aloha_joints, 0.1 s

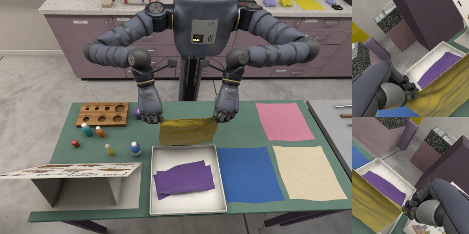R joints 73 55 -57 109 66 -78 41, 571 -221 263, 1 10 -99, 99 17 3, 0, tips 14 50 124, 22 52 126, 3 45 124, -13 47 122, -28 49 109. L joints 94 23 -85 100 61 -76 71, 574 -12 263, 2 -10 -99, -98 18 -4, 0, tips 16 -47 124, 23 -54 127, 3 -46 125, -13 -47 122, -27 -49 109. Torso joints 742. Base. Camera 978 -198 826, -59 6 -80, 6 100 3
[1.646, 0.407, -1.481, 1.737, 1.063, -1.325, 1.231, 0.00, 0.016, -0.047, 0.124, 0.023, -0.054, 0.127, 0.003, -0.046, 0.125, -0.013, -0.047, 0.122, -0.027, -0.049, 0.109, 1.275, 0.954, -0.996, 1.897, 1.145, -1.358, 0.718, 0.00, 0.014, 0.050, 0.124, 0.022, 0.052, 0.126, 0.003, 0.045, 0.124, -0.013, 0.047, 0.122, -0.028, 0.049, 0.109, 0.742, 0.000, 0.000, 0.000]

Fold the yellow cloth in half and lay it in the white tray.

[1.639, 0.392, -1.484, 1.670, 1.067, -1.294, 1.170, 0.00, 0.020, -0.085, 0.103, 0.018, -0.028, 0.114, 0.005, -0.035, 0.119, -0.013, -0.048, 0.122, -0.027, -0.049, 0.109, 1.282, 0.919, -1.004, 1.829, 1.131, -1.347, 0.677, 0.00, 0.020, 0.086, 0.102, 0.019, 0.028, 0.114, 0.005, 0.035, 0.118, -0.013, 0.047, 0.122, -0.028, 0.049, 0.109, 0.742, 0.000, 0.000, 0.000]
